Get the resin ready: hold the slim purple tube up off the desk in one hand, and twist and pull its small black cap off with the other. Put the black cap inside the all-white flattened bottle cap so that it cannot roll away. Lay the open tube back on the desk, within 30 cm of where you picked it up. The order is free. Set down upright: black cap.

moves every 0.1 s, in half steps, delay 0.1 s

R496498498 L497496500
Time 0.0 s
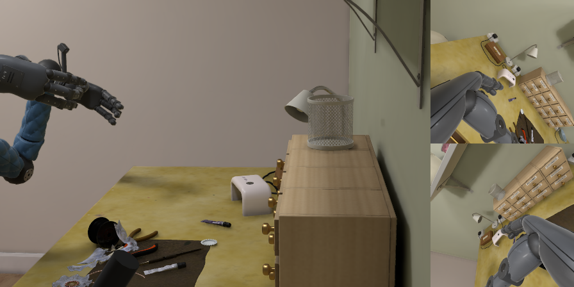C514 R419546574524518595588537471096t517487622i529606624m506607625r482607621e392582483 L421576678531519407417458464096t517513622i529394624m506393625r482393621e352628718

Lm500502500
Lm500519499r501511502
L498498497m500544486r504542495
Li500501500m500556464r505563468
Lm500543457r504553450
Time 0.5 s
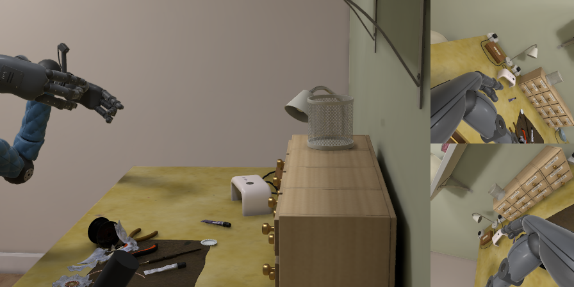C514 R419546574524519595588537471096t517487622i529606624m506607625r482607621e392582483 L421576677531519407417458464087t517513622i529394624m506425618r484420621e352628718

Lm500520468r501526455
hold
Lm500502493r500502492
Li500501501m500500495r500500495
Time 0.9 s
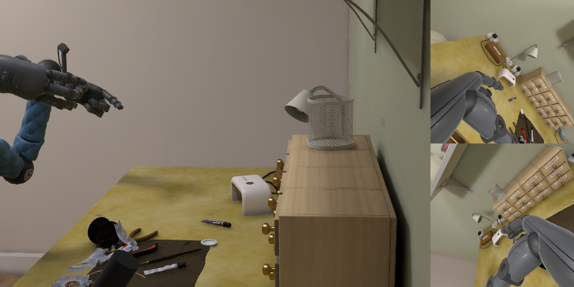C514 R419546574524519595588537471096t517487622i529606624m506607625r482607621e392582483 L421576677531519407417458464071t517513622i529395624m506456580r487460571e352628718

R499500498t500506502i499494501m500494500r501494500 L506504491499498498500t500494502i499511502m500500496r500499496
R502502499498502504500t500511502i499489501m500488500r501488500 L522516479497496500500t500489502i498517500
R506506498497504507500t500511501i499489501m500488500r501488500 L539528465494494499500t500488502i499514499
R507506500497504507500t500512500i499488500m500488500r501489500 L552538455492492499500t500489500i499510493
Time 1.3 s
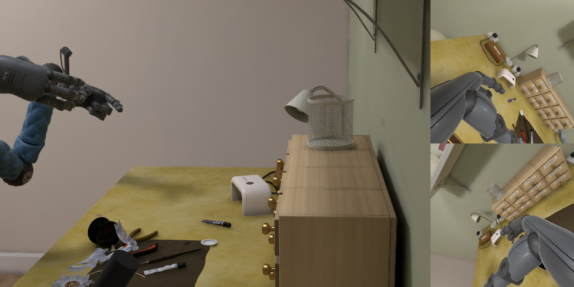C514 R419546574524520595587539470087t517495624i528597625m506599625r483598621e392582483 L425579675533517407417457463056t517505624i528409625m506456575r487460567e352629717

R508508501496506508500t500510500i499488500m500488500r501488500 L560546447489492498500t500490494i499510486
R508510501497506510500t500511500i499489500m500488500r501488500 L565550443489490498500t500491491i499511486
R510512500495506511500t500513500i499489500m500488500r501488500 L567552442492490499500t500489485i499510490
R512514499495506514500t500511500i499488500m500488500r501488500 L567550439497490502500t500489488i499510497
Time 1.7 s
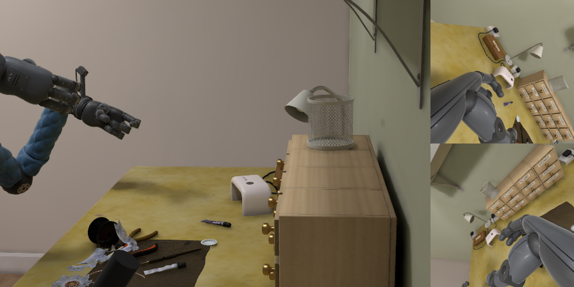C514 R422549575527524593583543465060t517508624i527584625m506584625r484584621e393581484 L439590663539510408419455461036t517492618i527423611m506456575r487460567e352634713

R513514501495508514500t500510500i499488500m500488500r501488500 L567548439506490505500t500489492i499506499e546490499
R514516502495508514500t500509500i499490500m500489500r501489500 L567546439516490508500t500490497i499505500
R514514502495508514500t500509500m500495500r500495500 L563540440523492511500t500494499i500504500
R514516502494508512500t500499500i500498500m500499500r500497500 L555534446531492512500
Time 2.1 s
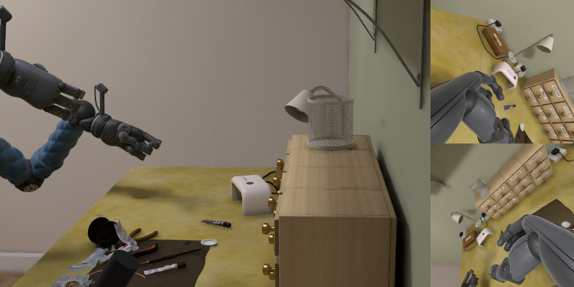C514 R426553575529531591576550459034t517520624i526570625m506570625r485570621e394579487 L454601650543517412424454454019t517479608i526431609m506456575r487460567e361633713

R513516501494508512500t500508498i499493498m500496499 L546528454534494513500
R513516501495508514500t500502500i500499500m500498500 L541524461535494514500t500499500
R514514502495508514500t500507499i500497499m500498499 L538520463535496514500t500498500
R514514502493508515500t501513497i500495499m500497499e503486508 L536518461535496514500t500498500
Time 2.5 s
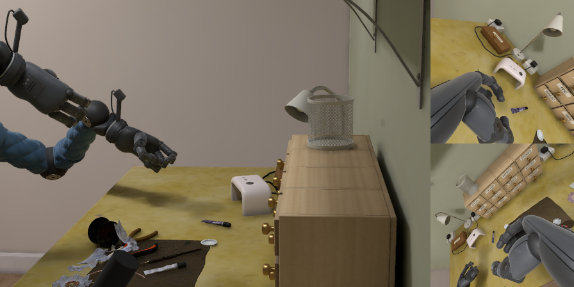C514 R429558576531537587568556452025t517525623i525566624m506568624r485569621e395577489 L464609640544543421431460440015t517477608i526433609m506456575r487460567e379624711

R514516502493508515500t500502500i500501500m500499500e501482504 L536518461535496514500t500500499i500502499
R514516502495508514500t500497501i500503501m500501501e501484504 L535518460534498513500t500497499i500504499m500500498r500500498
R514514502495506514500e501486504 L535520460534498513500t500499500i500499500m500501500r500501500
R511512502494506512500e500484507 L535520460534496513500i500498501m500500501r500500501
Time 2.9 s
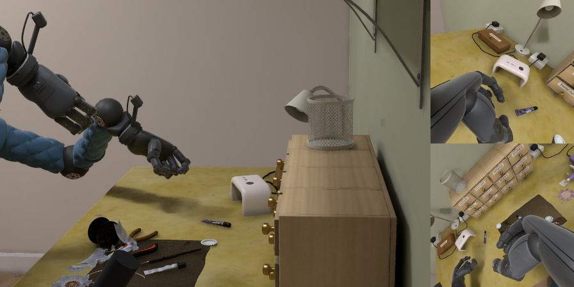C514 R433562577531545584559560446022t517528623i525566624m506567624r485569621e396573491 L472614632539566436436470430012t517474607i526436608m506456574r487460566e397620699

R511512502495508511500i500501500e500486507 L534520458534496513500m500500501r500500501
R510512500497506510500e498484504 L534520458533496515500
R508510501497504510500e497486500 L535522460532498514500
R507508500496506508500e498488501 L533520464530498511500
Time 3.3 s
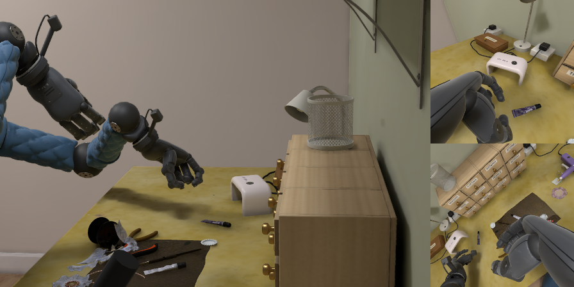C514 R436565577531550581551563441025t517526624i525568625m506568625r485568621e395569492 L480620624533584456440482422013t517474608i526433609m506456575r487460567e410615684

R507506503497504507500e499486506 L526516471524498510500
R506504501497504507500 L520510476520498508500
R502502499e498492501 L511506485514498505500
hold
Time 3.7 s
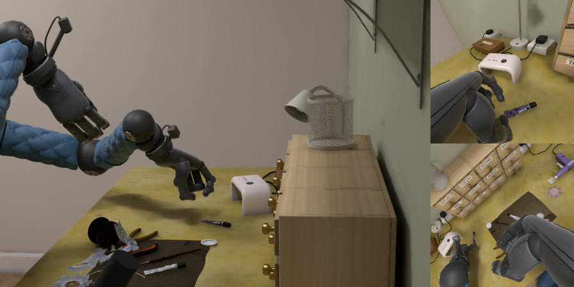C514 R438567577531554579545564438025t517526624i525568625m506568625r485568621e395566493 L486624619527592473442493419013t517474608i526433609m506456575r487460567e417610671

hold
hold
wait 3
R496494501 L497494500
hold
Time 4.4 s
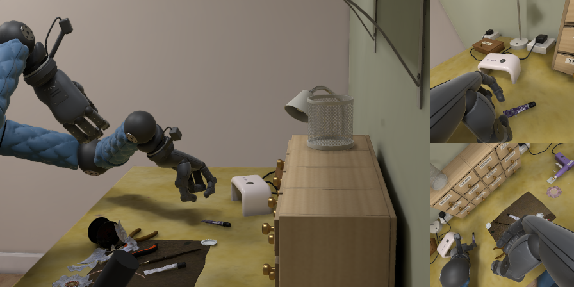C514 R438567577531554578545564438025t517526624i525568625m506568625r485568621e395565492 L486625618527593473442493419013t517474608i526433609m506456575r487460567e417610670

L497494500
hold
hold
L508512497500502500500
L521528495
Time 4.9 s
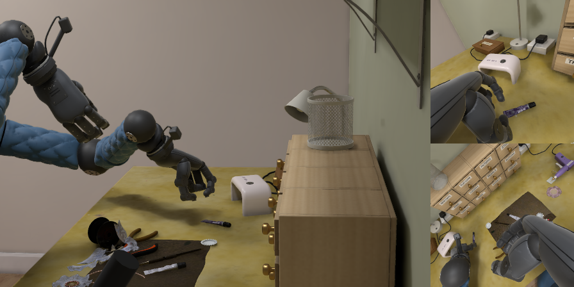C514 R438567577531554578545564438025t517526624i525568625m506568625r485568621e395565493 L486624618527593473442493419013t517474608i526433609m506456575r487460567e417609670

L527540493500504500500
L529544492499504498500
L521542492499504498500
L514534495
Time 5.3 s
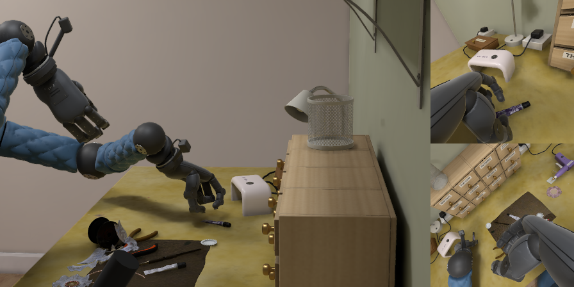C514 R438567577531554578545564438025t517526624i525568625m506568625r485568621e395565493 L492633617526593472440493420013t517474608i526433609m506456575r487460567e417612668

L508524497
L503516498
L500508497
hold
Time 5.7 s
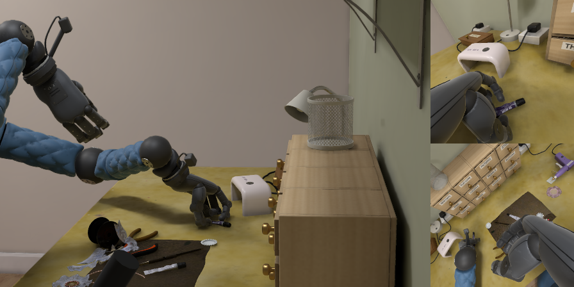C514 R438567577531554578545564438025t517526624i525568625m506568625r485568621e395565493 L495639616526592472439493421013t517474607i526433609m506456575r487460567e416615667

hold
Lt500498500i500503500
Lt500495500i500505500
hold
Li500505500
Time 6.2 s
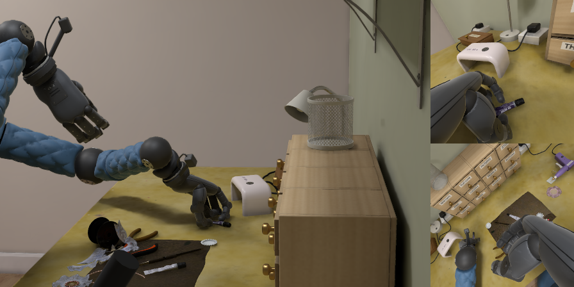C514 R438567577531554578545564438025t517526624i525568625m506568625r485568621e395565493 L495639616526592472439493421008t518472607i525437609m506456575r487460567e416615666

Li500505500
hold
Lt499498501i499505501
Li499505500
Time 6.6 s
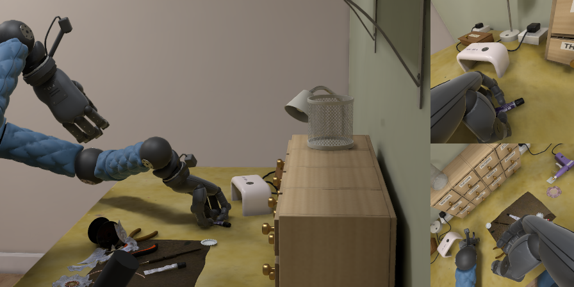C514 R438567577531554578545564438025t517526624i525568625m506568625r485568621e395565493 L495639616526592472439493421003t518469607i525442609m506456575r487460567e416615666

Lt500501501i500500499
Lt500499499i500501498m500500499r500500499
Lt500498499i500502498m500500497r500500497
Lt500496499i500504499
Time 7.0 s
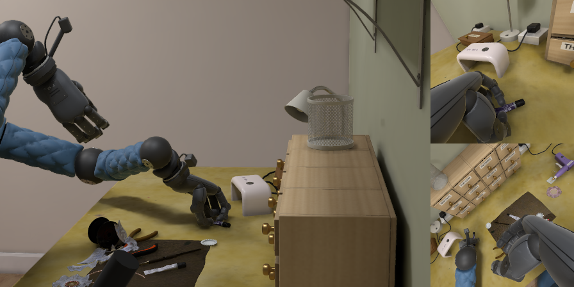C514 R438567577531554578545564438025t517526624i525568625m506568625r485568621e395565493 L495639616526592472439493421003t518469607i525443608m506456574r487460566e416615666

Lm500500497r500500497
Lm500500497r500500497
Lm500500497r500500497
L496500501m500500497r500500497
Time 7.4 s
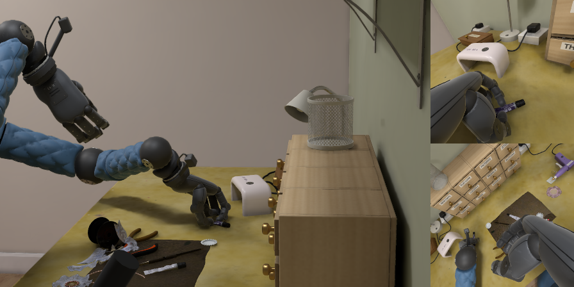C514 R438567577531554578545564438025t517526624i525568625m506568625r485568621e395565493 L495639616526592472439493421002t518469607i525444609m506456570r487460562e416615666

L496496501
L496490501m500500497r500499498
L497484500
L497478500t501498499i500502499r500499499
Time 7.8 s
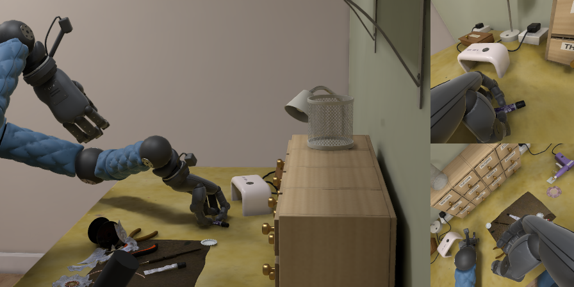C514 R438567577531554578545564438025t517526624i525568625m506568625r485568621e395565493 L495638616526592472440493421001t517468607i525444609m506456567r487459560e416614666

L497474500i500501499r500499500
L498474501m500500501r500500501
L498482501m500500502
L497492500r500500502
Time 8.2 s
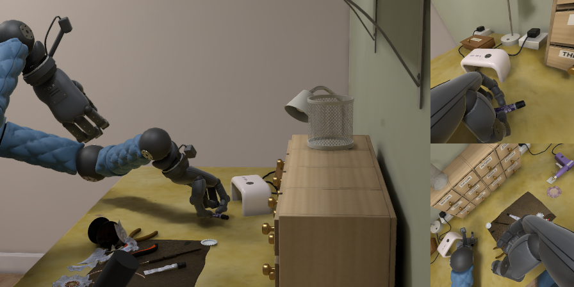C514 R438567577531554578545564438025t517526624i525568625m506568625r485568621e395565493 L495634616526592472440493421002t517468607i525444608m506456567r487458560e417613666

hold
hold
R501502502500500503500 L487482507t501497499i500502499m500500501
R504506505498502504500 L475464510500502497500t501495498i500505498m500499500r500500499e500490520
R505510506498504504500 L461448511497504490500t501492497i499507497m500500498r500500498e494492536
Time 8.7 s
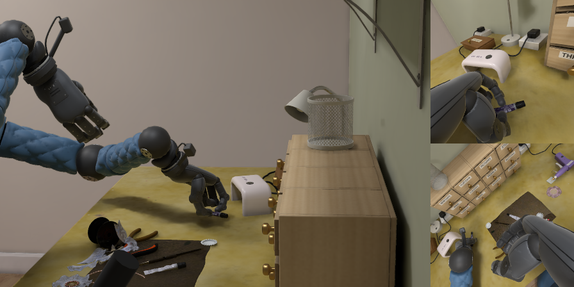C514 R438567577530554578545565438025t517526624i525568625m506568625r485568621e395565493 L494632616526592472439493421002t517468607i525444608m506456568r487458561e417612667

R506512508498504504500 L450442509494506482500m500500497r500500497
R509516509497504507500 L448450500492510476500t502490496i499509496m500500497
R511518512496504508500 L451464491489514471500t501491497i499508496m500500497r500499498
R514520512497504510500 L456472483488514469500t501492497i499508496m500499498r500499498
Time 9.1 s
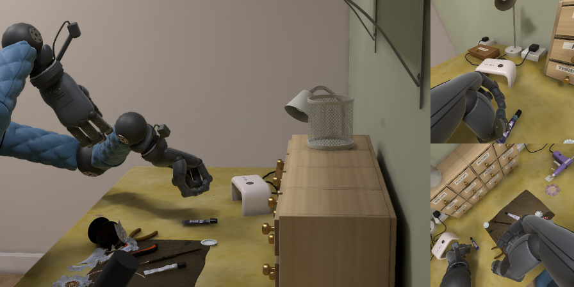C514 R440571579530557577540565436025t517526624i525568625m506568625r485568621e396565496 L485621618536587467435498424000t518462605i524450606m506456566r487458558e415612676

R510516510497504507500 L467480485491512474500t499499503i500499503m500501510r500502509
L484490492t500498502
Lm500500509
R499498498500500500500 Lt501498499i500502499
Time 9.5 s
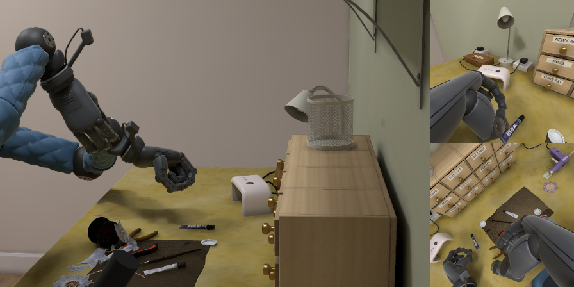C514 R442574581529560575536566433025t517526624i525568625m506568625r485568621e398566499 L478617615547578459429505429000t517461607i524450608m506457569r487459561e410616682

Li500503498m500500497r500500497
Lr500500497
Lt500498499
R496496495 L499500498500496503500t500500499i500500499
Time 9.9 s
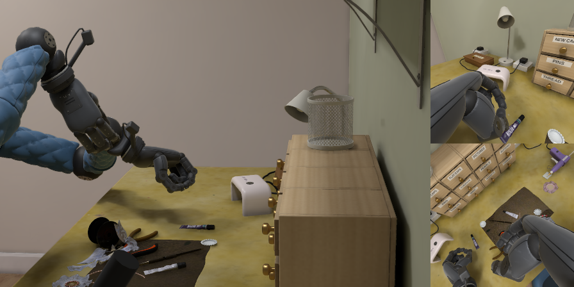C514 R442575581529560575535566433025t517526624i525568625m506568625r485568621e398566499 L478617615547578458429505430000t517461607i524450609m506456572r487460564e410616682

R496492491 L499506496499488506500t500506500i501492500m500500502r500500501
R495490486 L500510493500482507500t500511501i501485501m500500503r500500503
R496488484 L500514490500476510500t500512502i501485501
R496488484 L502518489498472511500
